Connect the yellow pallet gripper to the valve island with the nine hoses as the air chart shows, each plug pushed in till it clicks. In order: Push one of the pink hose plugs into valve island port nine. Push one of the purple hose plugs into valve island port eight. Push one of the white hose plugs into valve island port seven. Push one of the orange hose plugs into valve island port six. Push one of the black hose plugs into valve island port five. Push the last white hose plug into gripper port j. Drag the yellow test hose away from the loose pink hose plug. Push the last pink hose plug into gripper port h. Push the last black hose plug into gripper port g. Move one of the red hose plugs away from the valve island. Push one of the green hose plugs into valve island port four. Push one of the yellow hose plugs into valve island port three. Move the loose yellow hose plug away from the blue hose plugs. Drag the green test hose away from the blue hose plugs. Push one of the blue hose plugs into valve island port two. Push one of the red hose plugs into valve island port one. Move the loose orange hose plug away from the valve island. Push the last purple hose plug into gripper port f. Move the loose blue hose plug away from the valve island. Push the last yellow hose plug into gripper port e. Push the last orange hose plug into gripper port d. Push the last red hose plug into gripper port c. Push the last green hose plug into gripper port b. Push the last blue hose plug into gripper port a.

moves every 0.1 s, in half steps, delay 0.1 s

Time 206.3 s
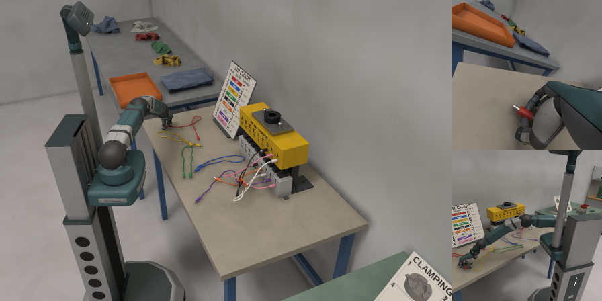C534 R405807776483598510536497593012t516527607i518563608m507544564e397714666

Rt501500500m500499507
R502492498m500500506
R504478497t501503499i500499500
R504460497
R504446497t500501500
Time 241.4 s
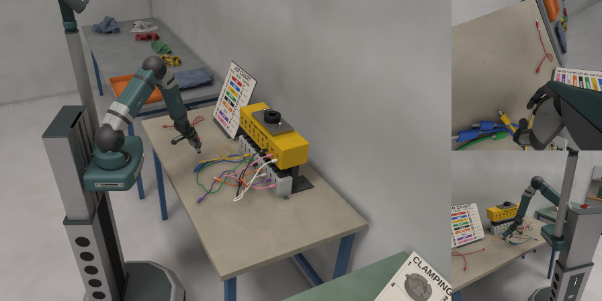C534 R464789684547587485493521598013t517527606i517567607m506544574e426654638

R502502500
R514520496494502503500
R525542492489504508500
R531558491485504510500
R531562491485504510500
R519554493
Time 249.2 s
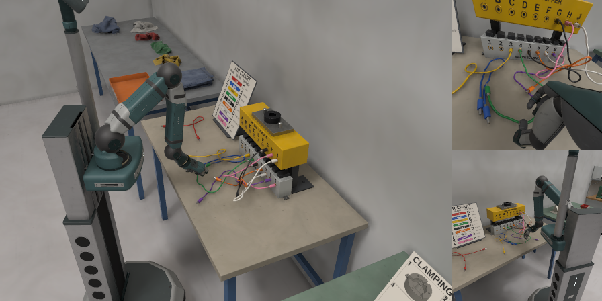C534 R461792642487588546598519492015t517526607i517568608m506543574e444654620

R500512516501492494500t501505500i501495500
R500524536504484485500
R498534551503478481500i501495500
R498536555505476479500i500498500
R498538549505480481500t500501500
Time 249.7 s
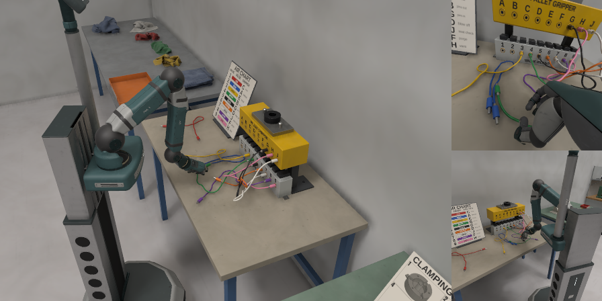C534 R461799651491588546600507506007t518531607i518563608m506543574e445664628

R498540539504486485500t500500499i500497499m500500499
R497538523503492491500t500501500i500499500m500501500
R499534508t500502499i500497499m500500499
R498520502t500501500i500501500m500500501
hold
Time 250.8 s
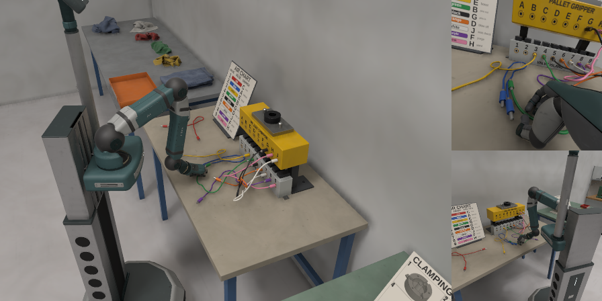C534 R461807657494588548599500514000t518536606i518558608m506543574e447676634

Ri501495500
Ri500495500
Rt499496500i500496500
Ri500495499
hold
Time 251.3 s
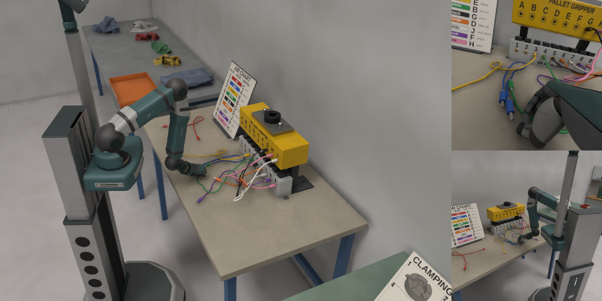C534 R461807657494588548599500514000t518535606i519552608m506543574e447676634

Ri501496499
Ri501496499
Rt500507497i501494496m500500498
Rt501516493i502487491m500500497
Rt502522487i504482485m500500497
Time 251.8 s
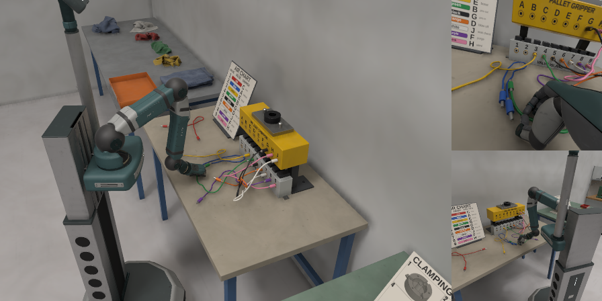C534 R461807657494588548599500514000t518535606i519550607m506544573e447676634

Rt502522487m500500497
Ri504481485m500500497
Ri504481484m500500497
Rt502522486m500500497
R500500500m500500497
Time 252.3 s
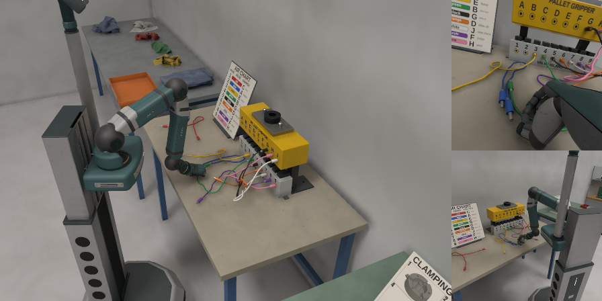C534 R461807657494588548599500514000t518536606i520550608m506544569e447676634

R500486500m500500497
R500466498m500500497
R497446494t502521487i504481485m500500497
R494434489502500498500t502517490i504484488m500500497
R494430487t501513493i503487491
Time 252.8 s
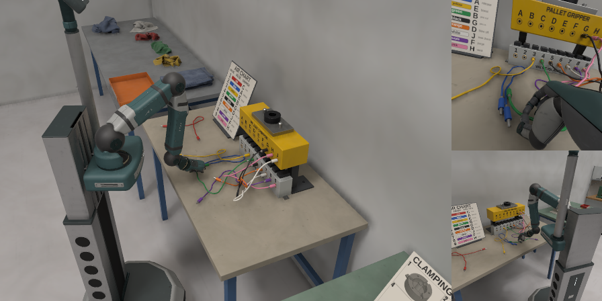C534 R461797656494588548599499513000t518536607i519550608m507544563e444665631

R494430487502502498500m500501498
R494434489t501512493i503488491m500502499
R494442489
R495464493t501512494
Ri503488492m500500501
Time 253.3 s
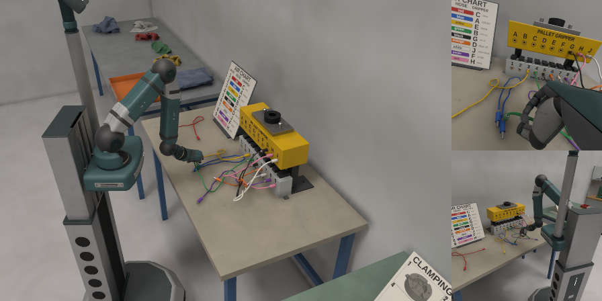C534 R459782653496587549599498512000t518536607i519550609m507546562e437650624

hold
hold
hold
hold
hold
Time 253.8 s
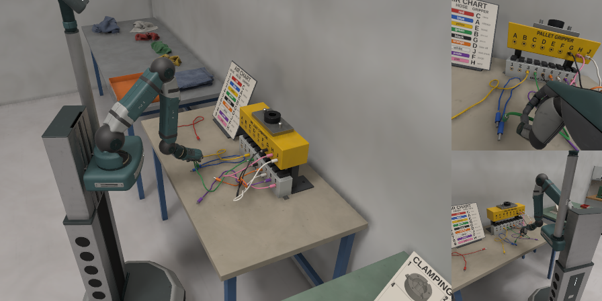C534 R459782653496587549599498512000t518536607i519550609m507545562e437650624

R504476514502498498500
R509452529505494495500
R508432539507494493500
R507424545507492493500
R503418548507490493500
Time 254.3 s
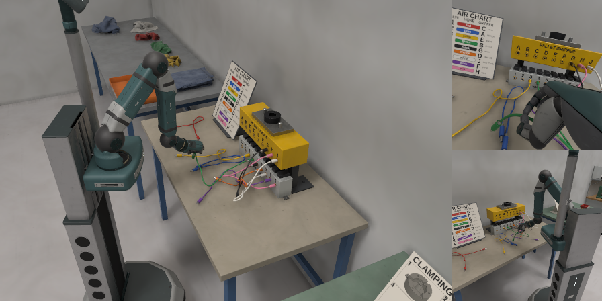C534 R461771659497586551599494516000t518536607i519550609m507545562e431643621

R498418551507490493500
R491430560507488493500
R487448575505484495500t501513492i503487490
R486474589502482498500t501515491i503486489
R483496598500480498500t502517489i504484487
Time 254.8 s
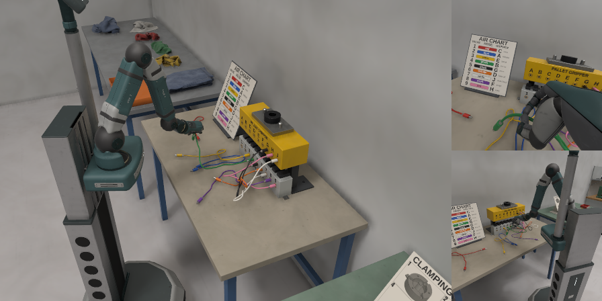C534 R459753678495583555595487528000t518536607i519550609m507545562e416632616

R481512600498480500500t502519488i504482485
R483518600498482500500t502521486i504481483
R483522598498484500500t503523484i505479481
R481526596496484501500
R477538587494484501500
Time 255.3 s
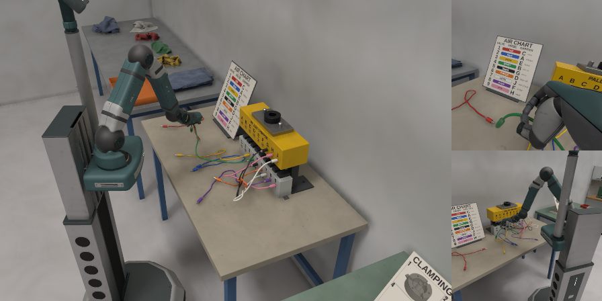C534 R455758704487585551589488544000t518536607i519550609m507545562e416639629

R473548571494486501500
R472558555494488501500
R472566541492488501500
R473570533492490501500
R472568529494490501500
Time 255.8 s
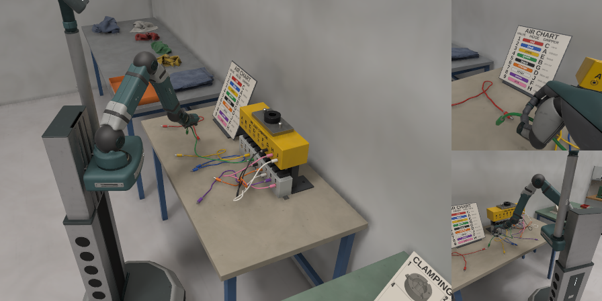C534 R448772717481588543584492553000t518536607i519550609m507545562e417650640

R472568527492490501500
R473568524492490499500
R475564522494490499500
R476558518494492501500
R478552512494494501500t502520487i504482485
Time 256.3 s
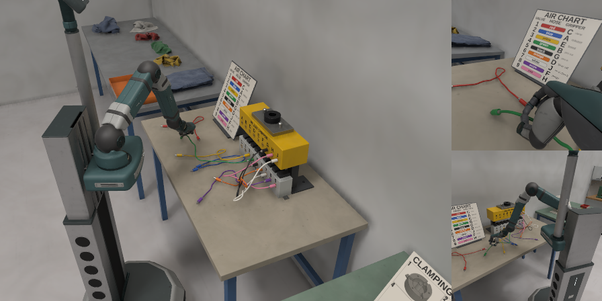C534 R441791724477591534579497562000t518536607i519550609m507545562e417666651

R481546507496494501500t501516490i503485488m500500499
R483544507496494499500t501512493i503488491
R483544507496494499500
R483542507496494501500
R484538504496496501500m500500501
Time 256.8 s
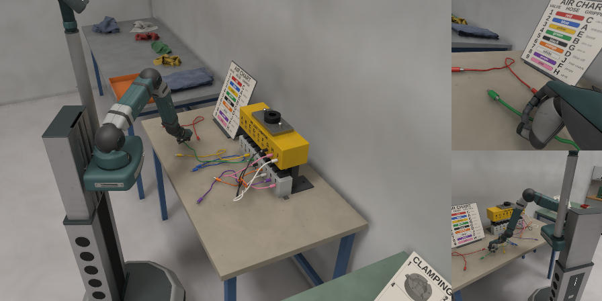C534 R436803726475592529575500566000t518536607i519550609m507545562e416676656

R492524501
hold
hold
hold
hold
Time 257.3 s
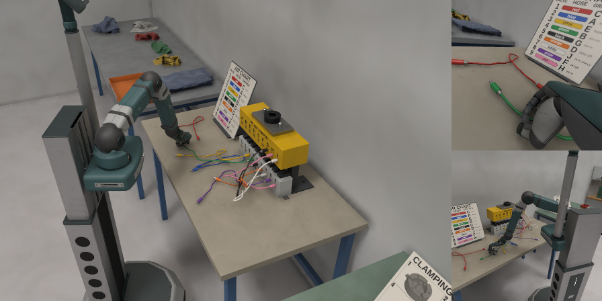C534 R435806726475593528575500567000t518536607i519550609m507545562e416678657

hold
hold
hold
hold
Ri503488491
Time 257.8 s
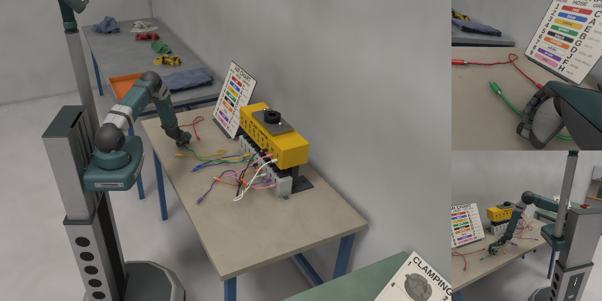C534 R435806726475593528575500567000t518536607i519550609m507545562e416678657

Rt500509495i502493494m500499502
Rt500500499i500505497m500498504
Rt499491500i498517499m500497508
Rt499489499i498519500m500499506
Rt499488500i498515501m500500504
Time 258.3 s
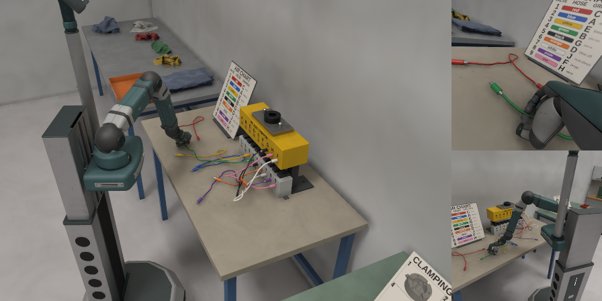C534 R435806726475593528575500567009t517529607i518565608m507542569e416678657

Ri499506500m500501505
Rt500497500
hold
R502486498
R505468493
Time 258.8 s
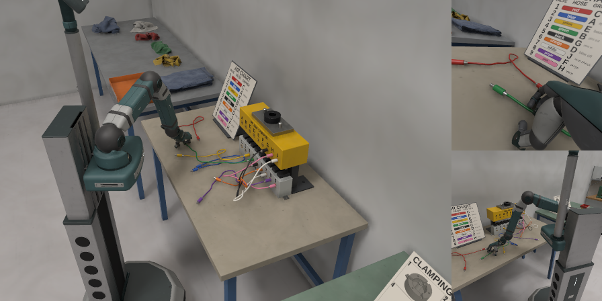C534 R435806726475593528575500567019t517523606i517571608m507543574e416678657

R506446489500502500500
R508432487
R516440459499510504500
R528466417500522510500
R537488387500530514500
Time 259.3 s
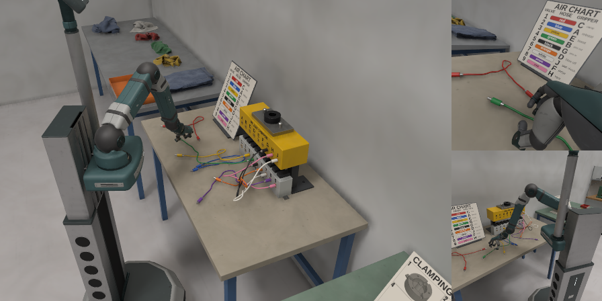C534 R439792716474592530580503560019t517523606i517571608m507543574e417663650

R541498374500536514500
R542504370500538516500
R542506368500540516500
R542506368500542514500
R544506366502544514500
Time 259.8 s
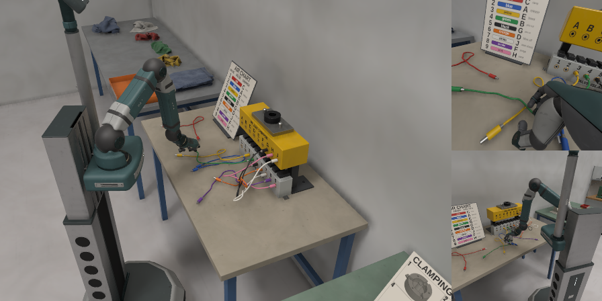C534 R448792686474588539594513533019t517523606i517571608m507543574e425657641

R543506372502544514500
R539506376502544512500
R533506398502538510500
R524504423501528508500
R515504455501518504500
